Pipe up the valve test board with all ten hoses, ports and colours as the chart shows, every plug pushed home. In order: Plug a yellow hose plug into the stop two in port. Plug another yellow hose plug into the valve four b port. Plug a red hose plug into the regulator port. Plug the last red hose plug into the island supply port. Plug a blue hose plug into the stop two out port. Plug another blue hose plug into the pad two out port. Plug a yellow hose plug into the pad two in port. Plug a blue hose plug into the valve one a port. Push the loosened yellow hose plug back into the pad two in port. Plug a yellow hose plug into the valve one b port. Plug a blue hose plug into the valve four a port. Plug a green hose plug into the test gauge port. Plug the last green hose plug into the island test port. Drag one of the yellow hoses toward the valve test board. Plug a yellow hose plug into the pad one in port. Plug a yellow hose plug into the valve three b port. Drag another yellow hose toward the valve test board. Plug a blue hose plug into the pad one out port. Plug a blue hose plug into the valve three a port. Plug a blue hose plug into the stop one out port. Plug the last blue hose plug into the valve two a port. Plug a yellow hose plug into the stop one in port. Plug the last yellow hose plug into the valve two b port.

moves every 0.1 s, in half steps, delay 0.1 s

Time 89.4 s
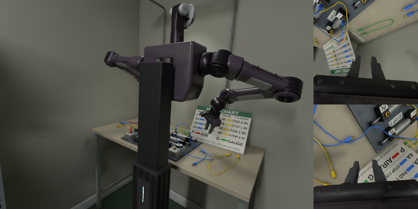C509 R594585502498591542459461582030e640506415 L520554590570571507491499600023e420470538

R601502429498452454500
R595512430494454454500
R581530442492456457500
R563542456493462463500
R540536472495474474500
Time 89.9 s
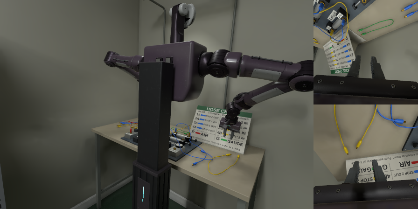C509 R619589485518589541418491556030e636492393 L520554590570571507491499600023e420470538

R519524484497486484500
hold
hold
hold
R500500498
R500504500500504498497
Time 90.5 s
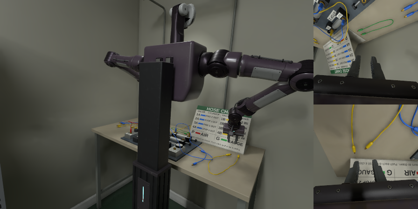C509 R623593482523588541412500548030e634492391 L520554590570571507491499600023e420470538

R501512504503512493500
R500522510506524489500
R499530514509536484500e511554547
R499536516512544479500e512568567
R501536514514542479500e513570591
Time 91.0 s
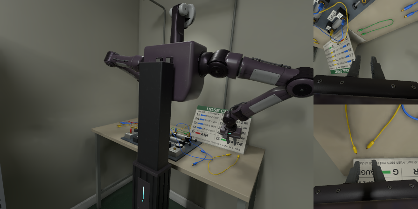C509 R623598484537584539422504563027e636500397 L520554590570571507491499600023e420470538

R498536513515540481500e511564618
R500532512516538479500e504560644
R500534512518538476500e488558667
R503536514520538476500
R505536515518530478500
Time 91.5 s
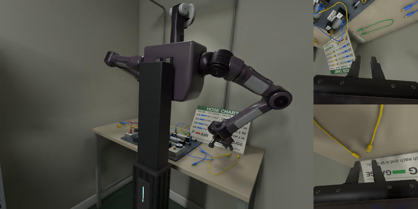C509 R623607488562572532449506586027e637517430 L520554590570571508490499600023e420470539

R506538513514520485500
R505534505507512493500
R504526497
R504516497
R502510498
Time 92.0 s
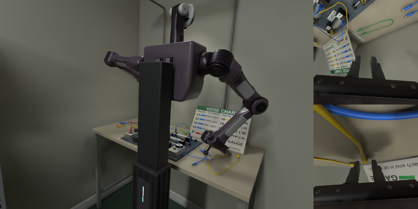C509 R624618491577559525469500595027e628527446 L520554590570571507491499600023e420469538

hold
hold
hold
hold
R498502498500498500473
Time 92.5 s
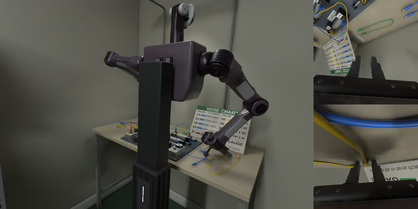C509 R625619491577559525469500595027e627528444 L520554590570571507491499600023e420470539

hold
hold
hold
hold
hold
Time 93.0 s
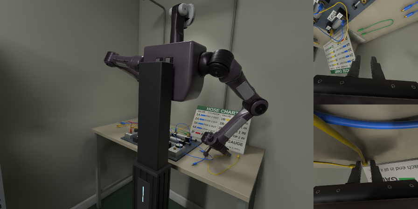C509 R624619492577558526468500595014e627528445 L520554590570571507490499600023e420470539

hold
hold
R501500492
R501490494
R500476498
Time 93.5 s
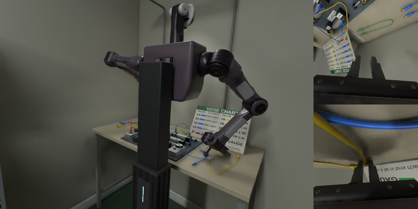C509 R624619491577558526468500595012e627528445 L520554590570571507490499600023e420470538

R494458503502500502500
R486444515505496505500
R466442539510490510500
R444446561517482515500
R423450581522476522500
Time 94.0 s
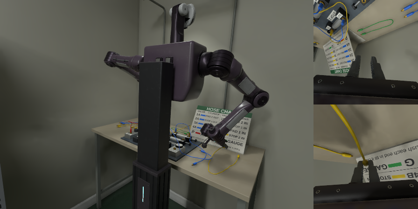C509 R621608496573561531465495593012e631519452 L520554590570571507491499600023e420470538

R411450592525472528500
R404448587526470530500
R401444579524468530500
R395438572522466533500
R392434566520464533500
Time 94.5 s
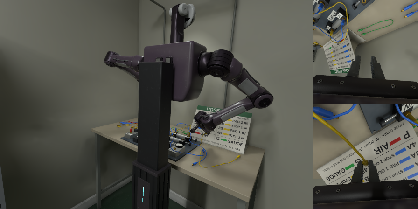C509 R593592521541566563446462575012e633519447 L520554590570571507491499600023e420470538

R391432559519462535500
R391430550515460536500
R397432539509458537500
R405438527503458536500e507492493
R417448513492458536500e514476522
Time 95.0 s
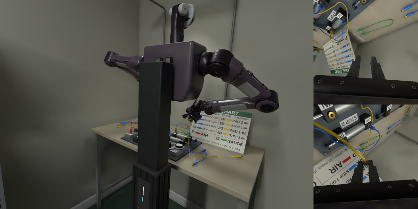C509 R567575536499563578441437550012e634522435 L520554590570571507491499600023e420470538

R431456502482460536500e513468538
R452468493468466534500e509468549
R469478487457472530500e505466562
R488486488446482528500
R500490490439492523500
